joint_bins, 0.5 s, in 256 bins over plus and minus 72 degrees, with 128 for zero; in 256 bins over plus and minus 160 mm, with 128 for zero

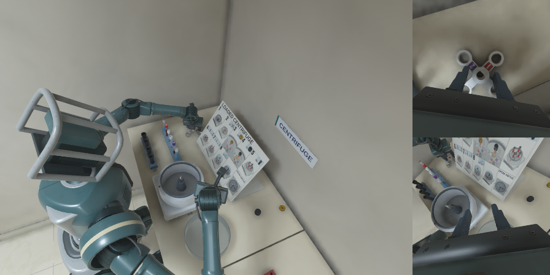R joints 59 63 -36 129 -93 79 17, 420 -175 246, 42 49 -76, 70 -71 -7, 46. L joints 77 35 -87 64 -121 78 83, 630 320 27, 26 29 -92, 75 -66 0, 54. Torso joints 351. Base. Camera 130 -538 1050, 38 55 -75, 84 -53 3

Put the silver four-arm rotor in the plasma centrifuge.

128 128 128 128 128 128 128 106 128 128 128 128 128 128 128 0 128 128 128 128
